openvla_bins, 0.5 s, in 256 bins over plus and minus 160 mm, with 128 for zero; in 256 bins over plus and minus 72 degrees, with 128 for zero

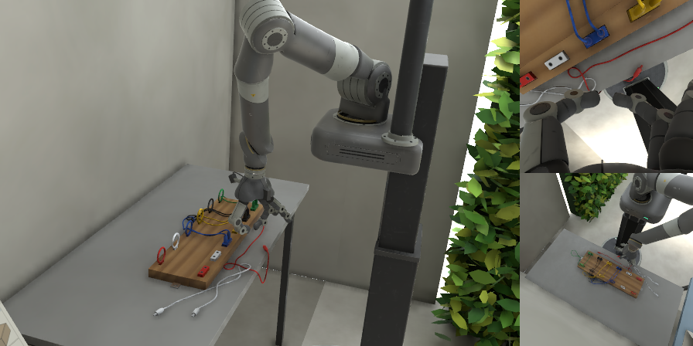R -25 170 1613, -6 93 37, 74 -21 64, 18, tips 0 -22 158, 30 125 157, 0 19 160, -30 125 157. Base. Camera 851, 6 -93 -37

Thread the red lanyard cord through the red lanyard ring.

160 149 183 125 165 143 30 128 128 128 128 128 128 128 128 128 128 128 128 128 128 128
